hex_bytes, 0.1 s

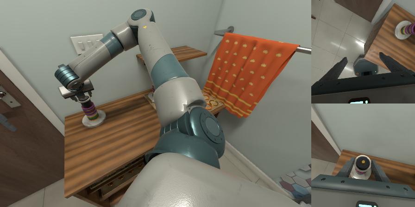R -422 407 519, -38 76 52, 80 0 59, 65. L -490 298 157, 0 100 0, 40 0 92, 128. Base. Head -66 41. Camera 603, 0 66 75, 100 0 0

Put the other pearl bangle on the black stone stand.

7AA800862800800800883800800800800800800000800800800800800
